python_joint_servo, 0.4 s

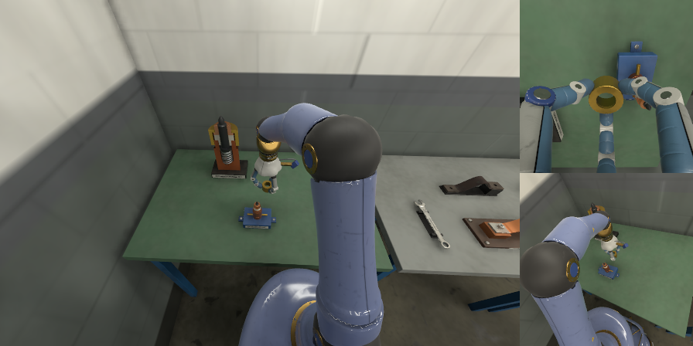R joints -19 25 -1 100 0 56 -130, 497 146 147, 0 -1 -100, -86 51 -1, 34, tips 0 -25 146, 21 12 146, -22 13 146. Torso joints 550. Base. Camera 20 155 724, 68 3 -73, 4 -100 0
arm.servo_j([-0.338, 0.429, -0.012, 1.743, -0.006, 0.971, -2.276])
arm.gripper.move(0.034)
arm.move_thumb(0.000, -0.025, 0.146)
arm.move_index(0.021, 0.012, 0.146)
arm.move_middle(-0.022, 0.013, 0.146)
torso.move(0.550)
base.move(0.000, 0.000, 0.000)

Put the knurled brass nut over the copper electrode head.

arm.servo_j([-0.367, 0.313, 0.076, 1.861, -0.039, 0.974, -2.441])
arm.gripper.move(0.019)
arm.move_thumb(0.000, -0.011, 0.140)
arm.move_index(0.001, 0.001, 0.136)
arm.move_middle(-0.002, 0.002, 0.136)
